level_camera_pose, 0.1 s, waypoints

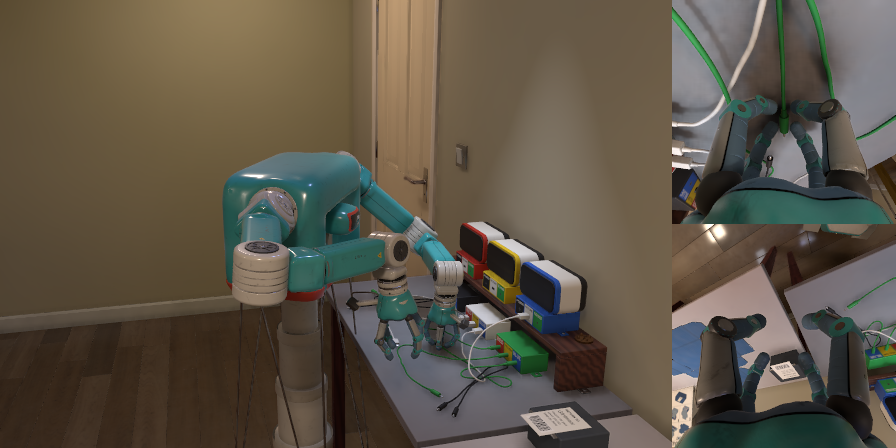R 130 601 1195, 16 99 -2, 82 -12 56, 55, tips 0 -34 123, 34 0 123, 0 34 123, -34 0 123. L 279 802 1626, -5 99 11, -28 9 -96, 24, tips 0 19 123, 19 0 122, 0 -19 122, -19 0 122. Base. Camera 816, 0 27 96, 100 1 0
R533650549516599498582488556055t500500500i500500500m500500500r500500500 L570701656495599511472509404024t500500500i500500500m500500500r500500500 B500500500

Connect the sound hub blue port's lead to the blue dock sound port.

R532650549516599497582488556055t500499500 L570701656495599511472509404018t500496500i498500501m500502501r504500500 B499500500
